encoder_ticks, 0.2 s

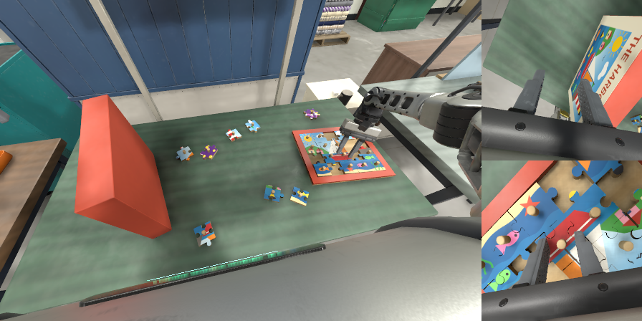R joints 68 52 -102 36 -66 85 -165, 402 -491 33, -33 24 -91, 58 81 0, 33. L joints 111 72 -94 97 -82 106 48, 410 399 347, 0 0 -100, 38 -92 0, 44. Torso joints 481. Base. Head -11 56. Camera 110 -14 542, 55 -11 -83, -19 -98 0
2820,2634,882,2461,1297,3012,175,33,3316,2870,983,3151,1120,3253,2595,44,481,0,0,2048,1922,2686

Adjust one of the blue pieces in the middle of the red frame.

2822,2631,881,2457,1293,3012,177,22,3316,2870,982,3151,1120,3253,2595,44,481,0,0,2048,1924,2686
